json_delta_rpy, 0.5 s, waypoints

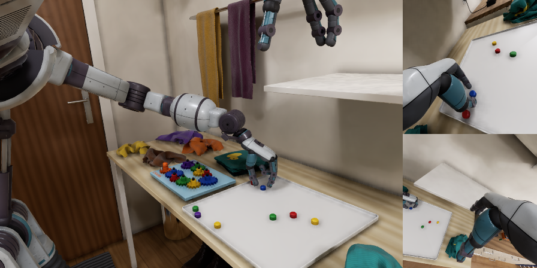R 566 -352 525, 0 0 -100, 100 0 0, 119, tips 21 -14 152, 30 130 154, 6 130 155. L 731 34 33, -5 -6 -100, -72 70 0, 16, tips 21 -33 153, 23 -83 155, 9 -54 92. Camera 165 -845 518, 35 90 -26, 92 -38 -8

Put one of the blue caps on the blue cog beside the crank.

{"right": {"position": {"x": 0.1, "y": 0.0, "z": -0.2}, "thumb": {"thumb_x": -0.1, "thumb_y": 0.1, "thumb_z": 0.0}, "index": {"index_x": 0.0, "index_y": -0.1, "index_z": 0.0}}, "left": {"position": {"x": -0.3, "y": -0.6, "z": -12.9}, "rotation": {"roll": 0.0, "pitch": 0.0, "yaw": 0.1}, "thumb": {"thumb_x": -0.1, "thumb_y": -0.1, "thumb_z": 0.0}, "index": {"index_x": -0.2, "index_y": 0.1, "index_z": -0.1}, "middle": {"middle_x": 0.0, "middle_y": -0.1, "middle_z": -0.7}}}
